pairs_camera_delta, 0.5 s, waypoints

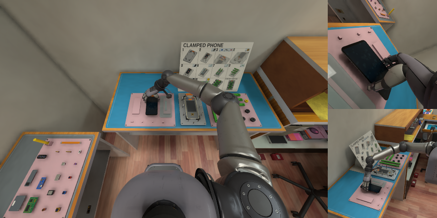R -75 -52 694, -1 52 86, -99 9 -6, 69, tips 13 -1 105, 17 80 106, 3 80 105, -10 78 102. Base. Head 0 59. Camera 603, 0 -51 -86

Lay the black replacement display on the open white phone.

position x=+73 y=-27 z=-53 rotation rx=+0.6 ry=+0.2 rz=+0.0 grip=-15 thumb thumb_x=+0 thumb_y=+7 thumb_z=+1 index index_x=+0 index_y=-5 index_z=+0 middle middle_x=+0 middle_y=-1 middle_z=+0 ring ring_x=+0 ring_y=-1 ring_z=+0 | base forward=+0 left=+0 turn_left=+0.0
